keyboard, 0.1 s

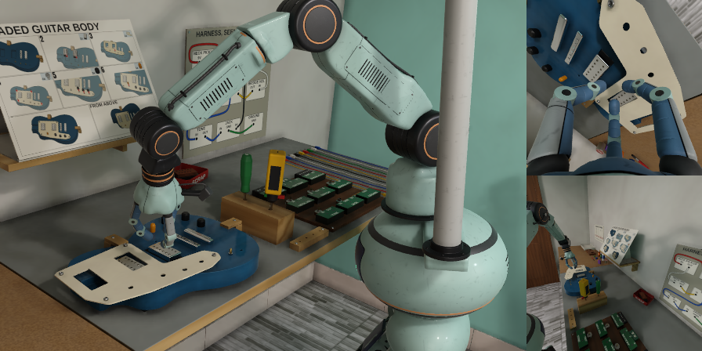R -169 544 1091, -1 95 31, -45 28 -85, 28, tips 0 -22 146, 19 11 147, -20 11 147. Base. Camera 626, 3 34 94, 100 -7 0

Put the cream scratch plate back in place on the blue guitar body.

> d2 r1 s16 i6 q4 l1 x7 thumb 0 2 0 index -2 -1 0 middle 2 -1 0
